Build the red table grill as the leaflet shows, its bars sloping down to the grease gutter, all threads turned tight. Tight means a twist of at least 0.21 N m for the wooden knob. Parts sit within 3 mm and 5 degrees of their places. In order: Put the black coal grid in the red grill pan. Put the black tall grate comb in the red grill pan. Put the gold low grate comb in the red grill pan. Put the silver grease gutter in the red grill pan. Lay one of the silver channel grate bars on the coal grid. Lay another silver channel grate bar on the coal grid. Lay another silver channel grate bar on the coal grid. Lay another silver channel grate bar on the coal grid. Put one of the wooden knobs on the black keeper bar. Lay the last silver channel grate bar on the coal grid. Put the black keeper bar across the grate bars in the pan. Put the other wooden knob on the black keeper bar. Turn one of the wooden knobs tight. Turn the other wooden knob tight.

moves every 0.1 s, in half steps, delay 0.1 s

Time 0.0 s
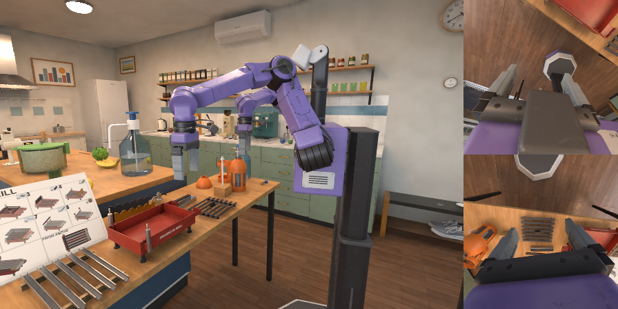C511 R514549521500600500475500403094e561482590 L467548426500600500525500597094e541469457

hold
R500494500 L500494500
R500480500e500482500 L500480500e500482500
R500462500e500464500 L500462500e500464500
R500448500e502450500 L500446500e502450500
R502444500e502450500 L502444500e502450500
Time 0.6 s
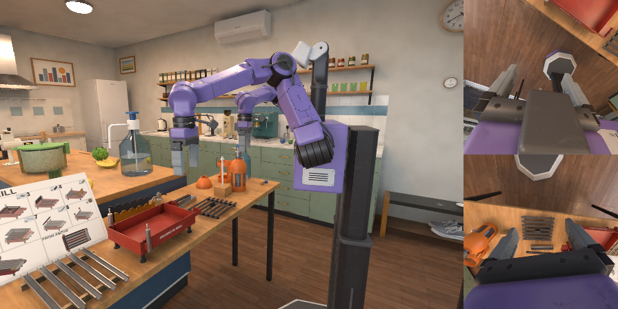C511 R514542521500600500475500403094e561476590 L466540426500600500525500597094e541464457

R502446500e502450500 L502446500e502450500
R500454500e498452500 L500454500e500452500
R500468500e496458500 L500468500e496458500
hold
L500498500
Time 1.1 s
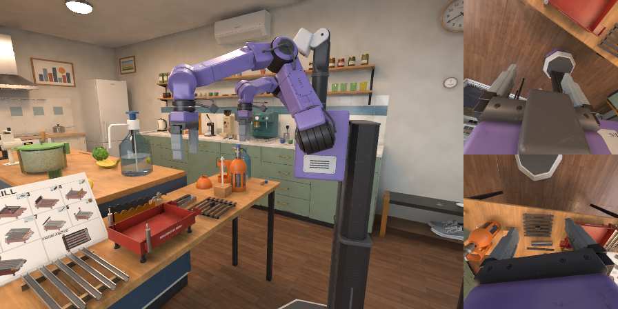C511 R515533521500600500475500403094e561466590 L467532425500600500525500597094e541454457

hold
hold
hold
R487520508500516500460
R471544514500534500460
R453574524500554500460
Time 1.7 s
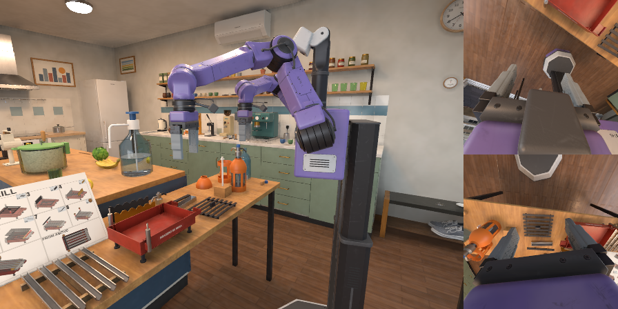C511 R513536522500600500469500405079e560468590 L467533425500600500525500597094e541454457

R439592530500568500472
R433604532500576500500
R432606534500580502500
R434606534500580502500
R432606534500580502500e452544488
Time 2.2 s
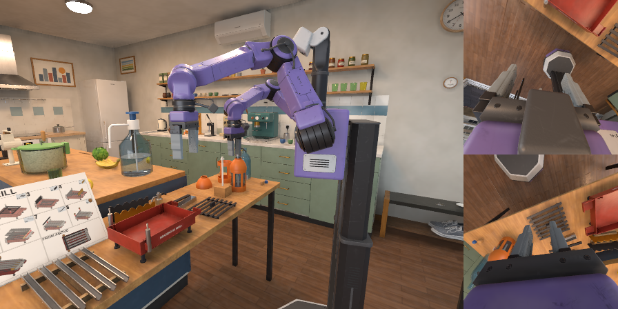C511 R499558529500600500423500436036e549477589 L466533426500600500525500597094e541454457

R431608533500580502500e452550484
R429608533500580502500e451556482
R432608534500580502500e454564483
R432606534500580502500e455566481
R432606534500580502500
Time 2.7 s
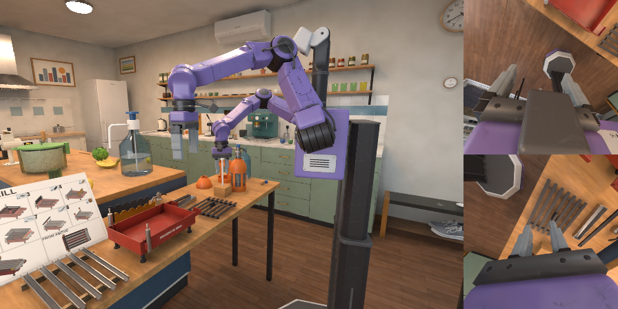C511 R483583537501600500400501496036e538490585 L466533425500600500525500597094e541454457

R435600532500576502500
R447584527500564502500
R460562519500548502500
R477534511500528502500
hold
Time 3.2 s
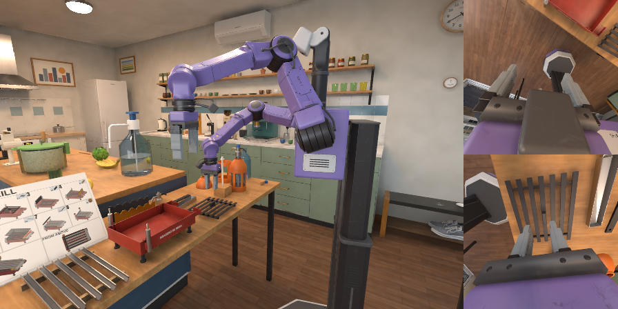C511 R471603543501600500411501546036e531504580 L466533426500600500525500597094e541454457

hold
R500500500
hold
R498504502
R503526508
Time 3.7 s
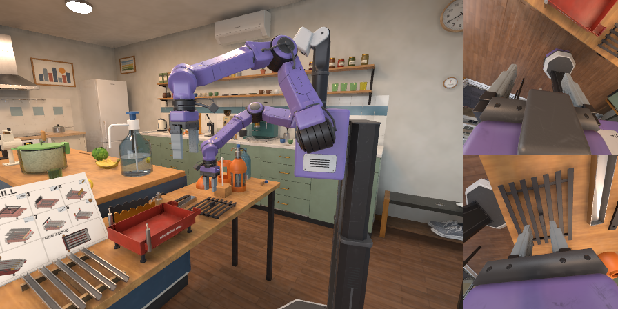C511 R470604543500600500412500548036e531504580 L467533425500600500525500597094e541454457

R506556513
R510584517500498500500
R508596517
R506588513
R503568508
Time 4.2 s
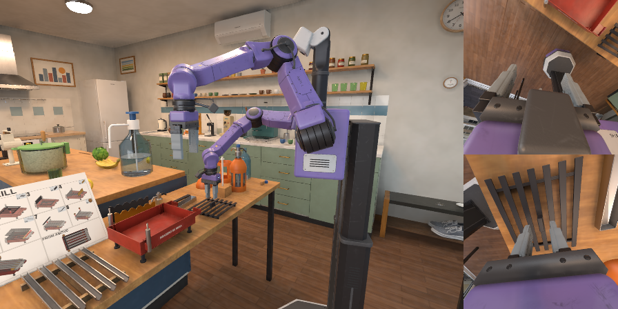C511 R472619546500600500412500547036e530516580 L467533426500600500525500597094e541454457

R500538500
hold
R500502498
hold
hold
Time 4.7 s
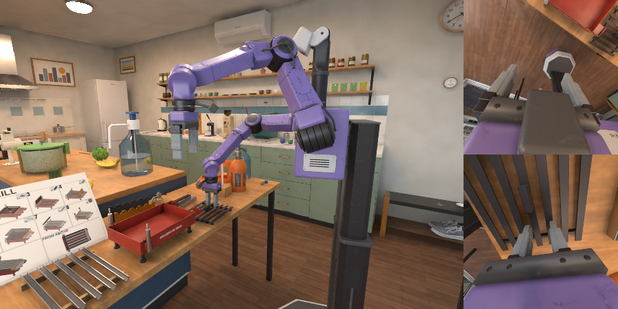C511 R472626547500600500412500547036e529519579 L467533425500600500525500597094e541454457

R500474500
R498450496
R488426469
R479420440e492456467
R467424413500502500500e485466441
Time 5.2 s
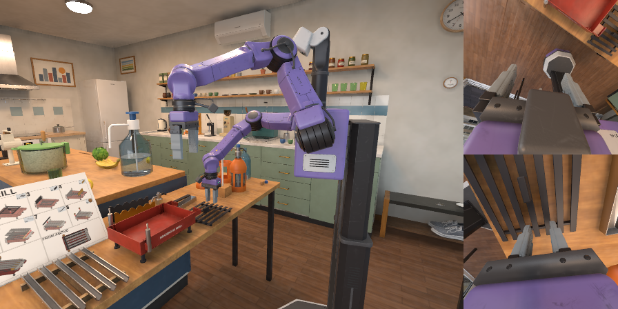C511 R470615542500600500412500547036e529512578 L467532426500600500525500597094e541454457

R462434406
R470452415
R476464438
R488482467
R495492489
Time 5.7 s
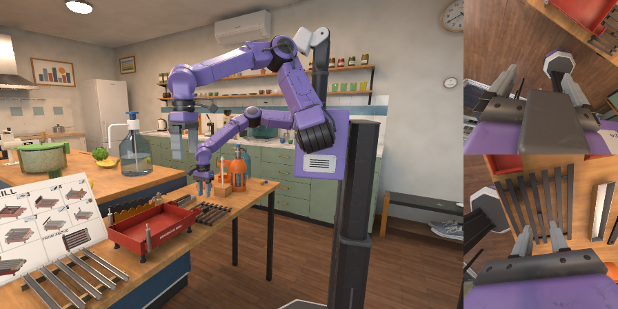C511 R463604526500600500412500548036e526510565 L466533425500600500525500597094e541454457

hold
hold
R500500500
R500504502
R505528509
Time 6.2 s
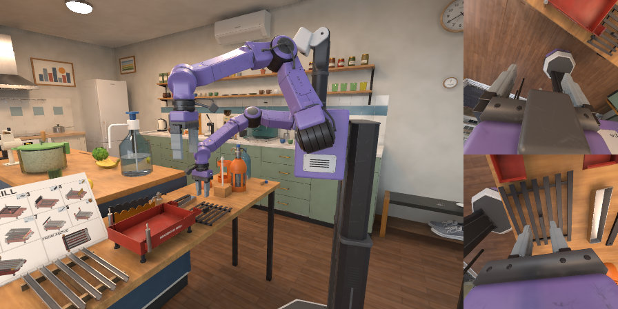C511 R463604525500600500412500548036e526510565 L467533425500600500525500597094e541454457

R510556517
R513584523500502500500
R513596523
R510588515
R505568505
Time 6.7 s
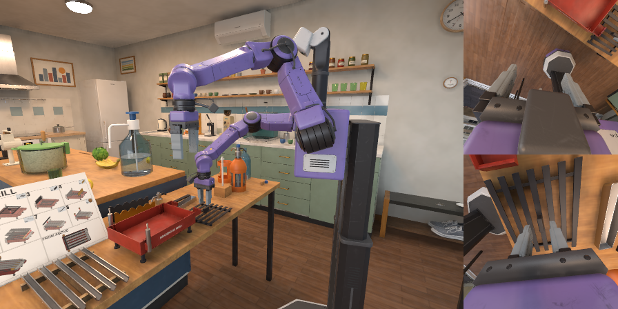C511 R465620529500600500413500549036e526521566 L467533426500600500525500597094e541454457

R502538500
R500516500
hold
hold
hold
R500498500500500500464
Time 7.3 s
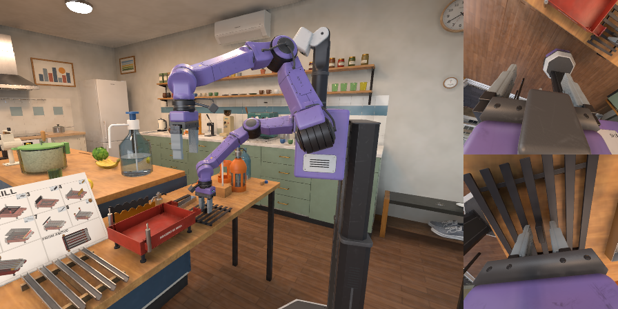C511 R466627529500600500413500549036e526525565 L467533426500600500525500597094e541454457

hold
hold
R500500500
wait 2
R505492505
R508484513
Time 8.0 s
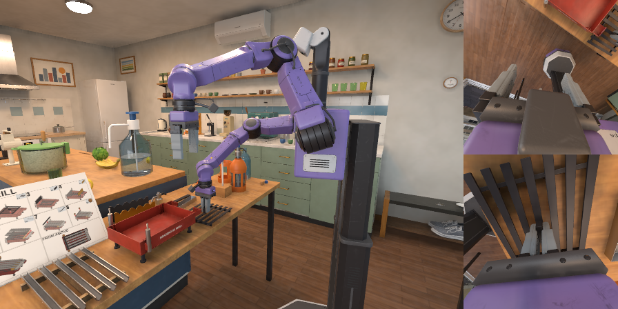C511 R466626530500600500413500549012e526524565 L466533425500600500525500597094e541454457

R513480523
R515482524
R512484517
hold
hold
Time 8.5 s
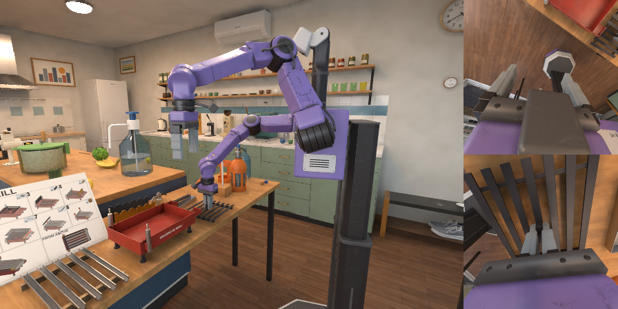C511 R468624533500600500413500549012e526520570 L467533426500600500525500597094e541454457

hold
hold
R502470502
R503440506
R508406519500508500500e512424531
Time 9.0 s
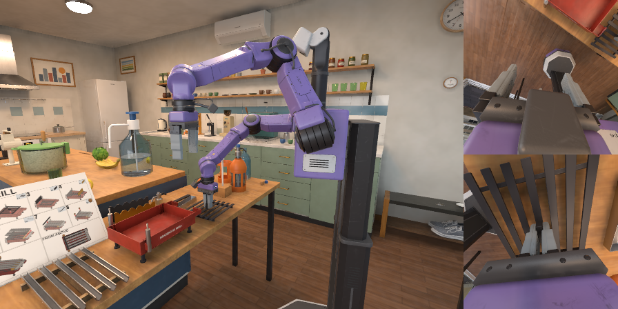C511 R468619534500600500413500549012e527517572 L466533426500600500525500597094e541454457

R518388534500514500500e521408544
R525378553500522500500
R530376563500526500500
R531376569500528498500
R531378569500528498500
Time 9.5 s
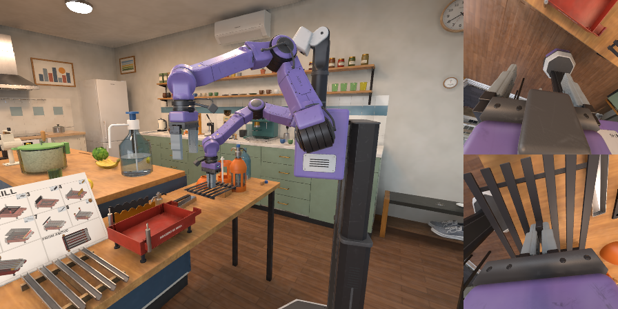C511 R473593545500600500422500562012e535496584 L466533426500600500525500597094e541454457

R532378567500528500500
R532378567500528500500
R533380571500530500500e574436543
R535384576500530498500e575444539
R538390582500534500500e579450539
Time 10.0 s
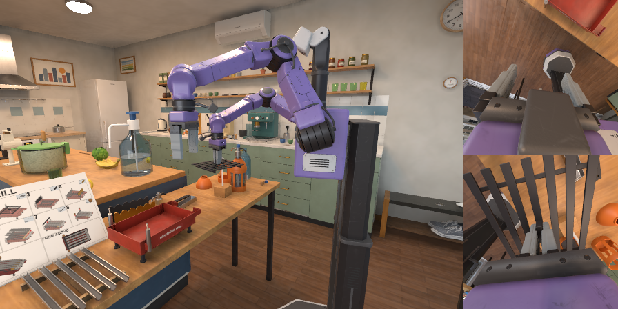C511 R481566562500600500438500578012e552481596 L466533426500600500525500597094e541454457

R541396588500536500500e581460538
R544406595500540500500e583468536
R547414601500542498500
R549430605500544500500
R549446607500542500500
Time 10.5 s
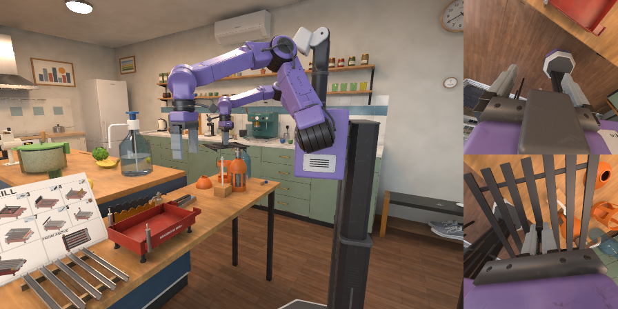C511 R491545584500600500466500594012e571474605 L466533426500600500525500597094e541454457

R543466591500536500500
R533478571500528498500
R517490538502518498500
R506494515
hold
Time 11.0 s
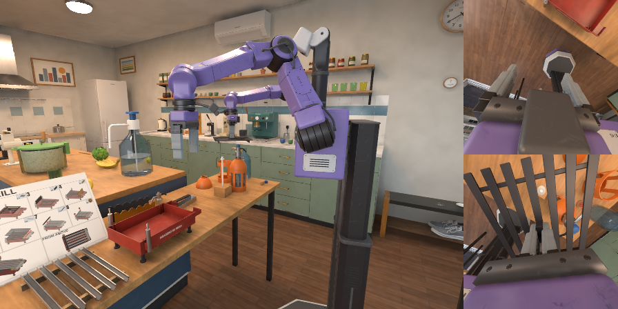C511 R498541598500600500485500599012e580475609 L467532426500600500525500597094e541454457

hold
hold
hold
hold
R502494500
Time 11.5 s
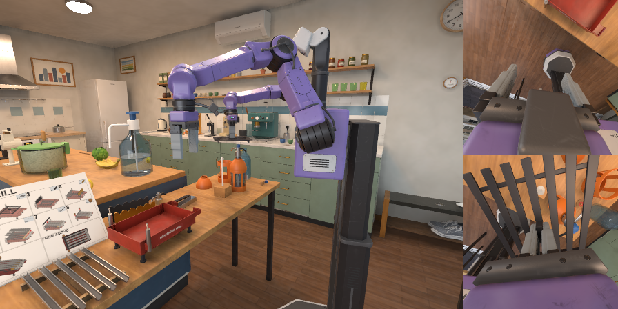C511 R498541598500600500485500599012e580475609 L467532426500600500525500597094e541454457

hold
hold
hold
hold
B501500502
B503500510
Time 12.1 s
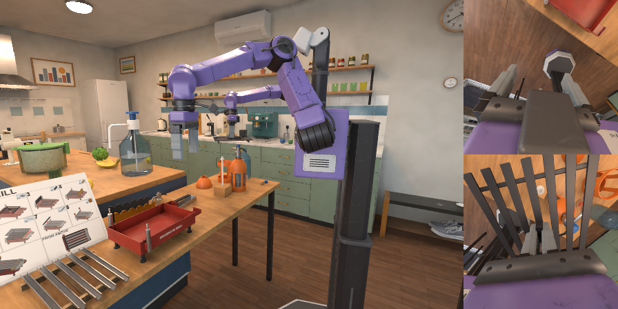C511 R498541598500600500485500599012e580475609 L467532426500600500525500597094e541454457

R502496498 B505500521
R500496496 B508500532
R497496494 L499502494 B511500542
B514501551
B517501559
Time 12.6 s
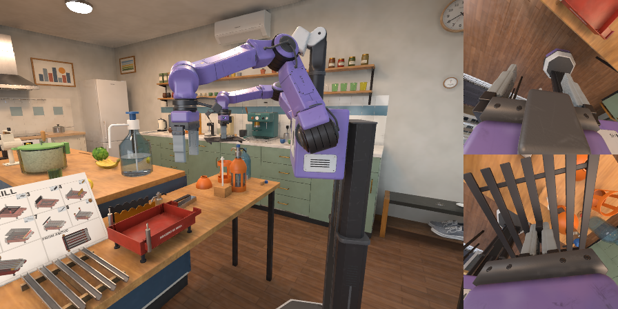C511 R477541583500600500471500596012e560475607 L472532408500600500511500599094e541454451

R498494496 L500500496 B519501566
B520501571
L502500496 B520501577
B521502580
R503494496 B522502581
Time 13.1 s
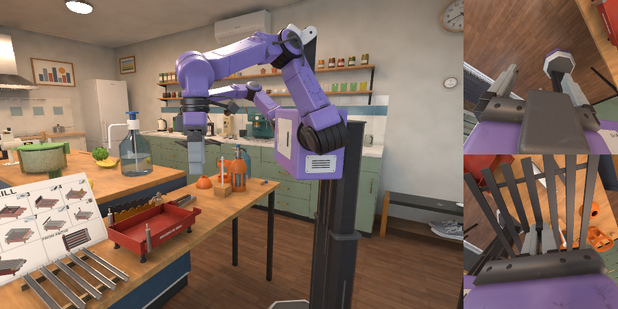C511 R445541547500600500446500584012e520475593 L489532377500600500483500599094e542454438

B523502580
B522502578
R502496500 B521502576
B520502571
B518501565
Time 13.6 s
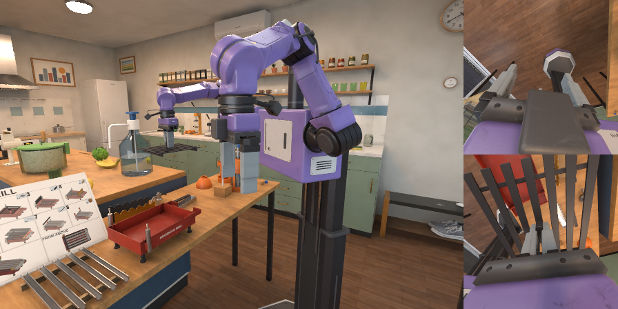C511 R423541503500600500424500565012e482474568 L513533352500600500456500590094e548454425

B516501558
B514501551
L502498504 B512501543
R502496504 B509501532
L500498502 B506501521
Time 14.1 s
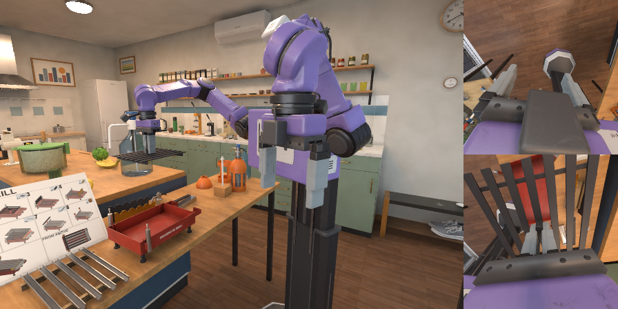C511 R417541477500600501415500553012e463474547 L529533341500600500443500582094e553454418

R503494506 L500498504 B502500510
R503494508498500500500 L500498504
hold
hold
hold
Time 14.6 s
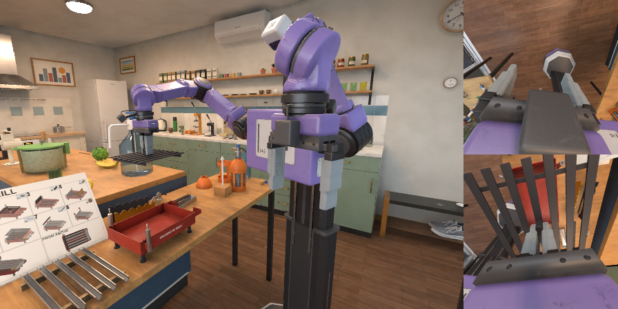C511 R417541476500600500414501552012e462475546 L531532341500600500442500581094e554454418

hold
R504520498
R506546497
R508582497
R505606495
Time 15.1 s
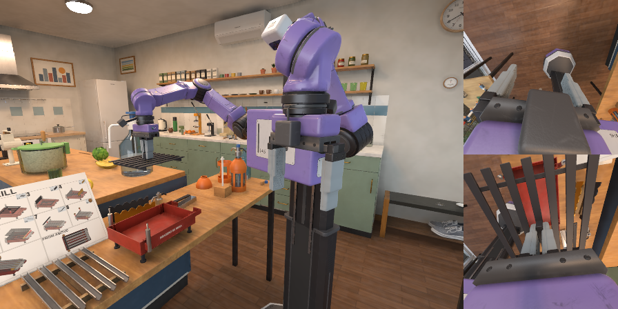C511 R418549475500600500414500552012e459477546 L531533341500600500442500581094e554454418

R507622493
R509626493
R509626493
R511626493500502500500
R509624493
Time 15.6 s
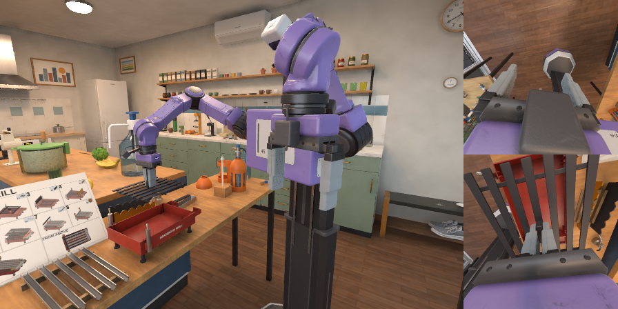C511 R419580473500600500415500552012e452488541 L530533341500600500442500581094e554454418

R509616495
R505594495
R504568498
R502534498
R504510500
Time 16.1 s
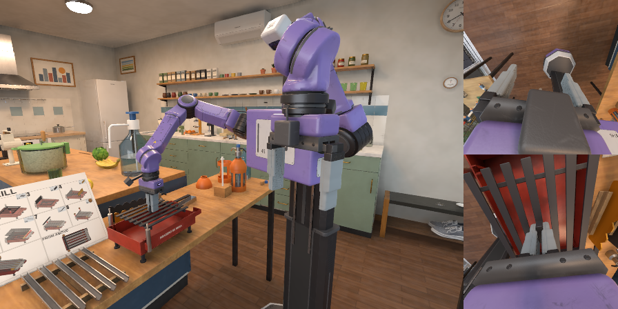C511 R420601472501600500415500552012e447497535 L530533341500600500442500581094e554454418

hold
hold
hold
R500512500
R498528498
R500538500
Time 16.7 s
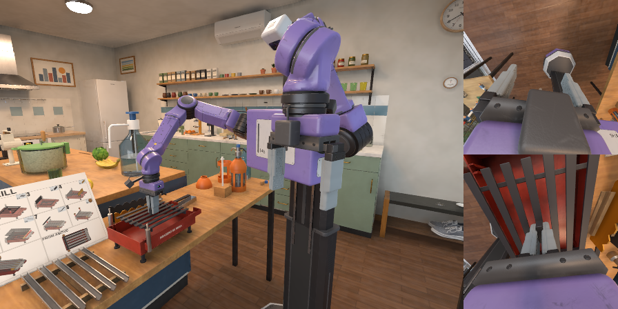C511 R420604472500600500415500552012e446498534 L531533341500600500442500581094e554454418

R500538498500500502500
R500538500
R500538500
R502532500
R502524500
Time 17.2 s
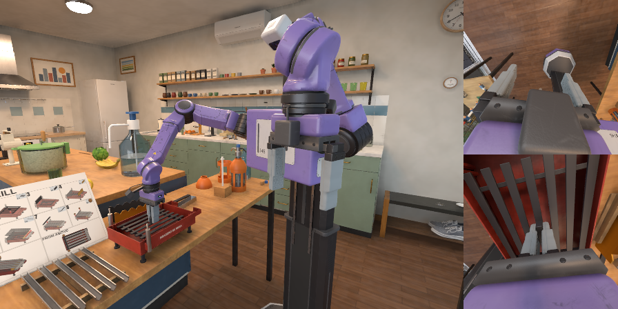C511 R420613472500600500415500552012e444503530 L530533341500600500442500581094e554454418

R500512500
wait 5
R502498500
hold
hold
R500502500500500500524
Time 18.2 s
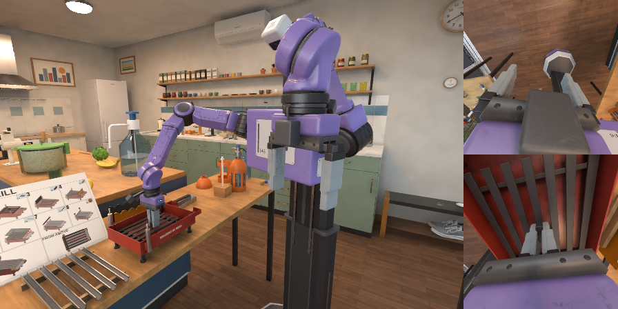C511 R420615472500600500415500552012e444504529 L531533341500600500442500581094e554454418

hold
hold
R500500500
R500486500e502488498
R500458500
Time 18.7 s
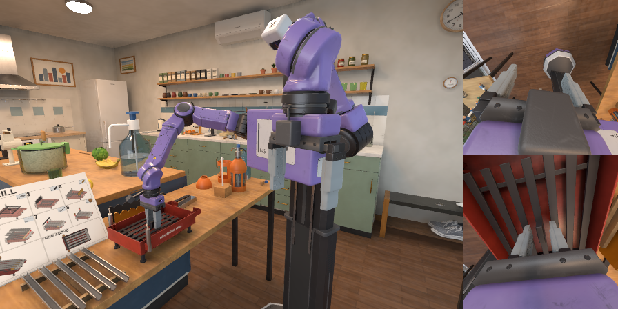C511 R420616471500600500415500552036e444504529 L531533341500600500442500581094e554454418

R495424505
R486398516500502500500
R464404539500504500500
R436440568502508500500
R410478591502510498500
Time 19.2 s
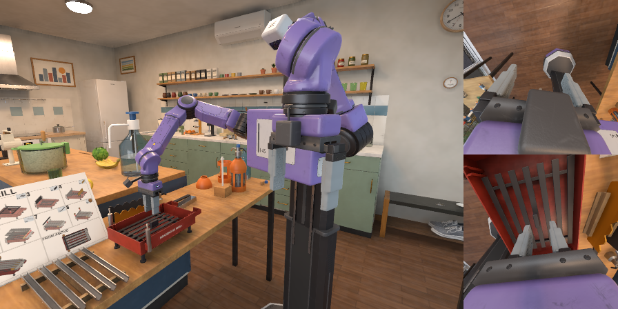C511 R416597476499600500416500554036e448495539 L531533341500600500442500581094e554454418

R400500603502512498500
R398504603500512500500
R400506603500512500500
R400504603500510502500
R400504603500510502500
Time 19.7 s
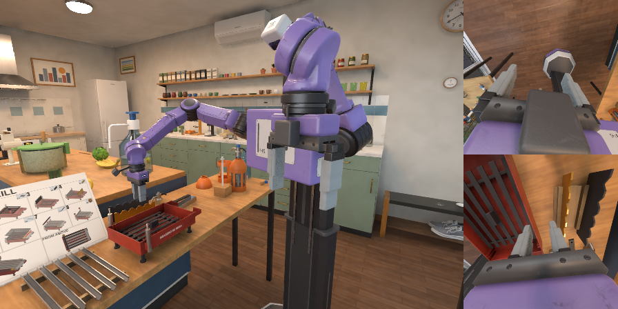C511 R393597499501600500421501561036e449502547 L531533341500600500442500581094e554454418

R400504603500512502500
R401504601502512500500
R412504587502510500500
R430502567500508502500
R455500542
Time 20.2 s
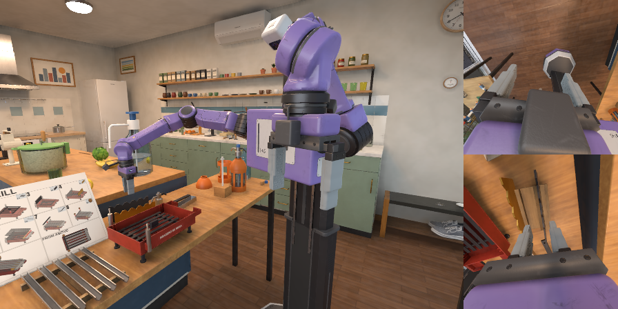C511 R371598523501600500427501568036e445512541 L530532341500600500442500581094e554454418

R478500521
hold
R500500500
hold
hold
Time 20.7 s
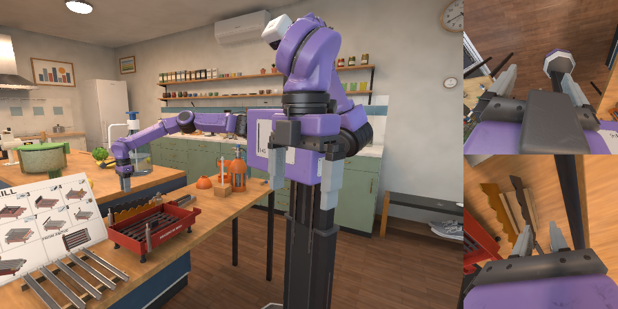C511 R367598527500600500428500569036e445514540 L531533341500600500442500581094e554454418

R514516484500500500490
R529534470
R536554463
R534566468502502500500
R521566477
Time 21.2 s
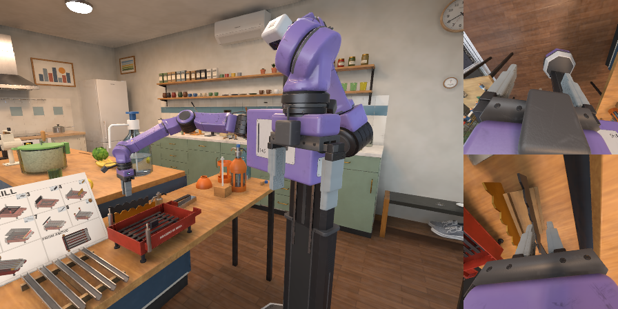C511 R371605522500600500428500569026e445515541 L531533341500600500442500581094e554454418

R511556489
R502534498
R500514500
hold
hold
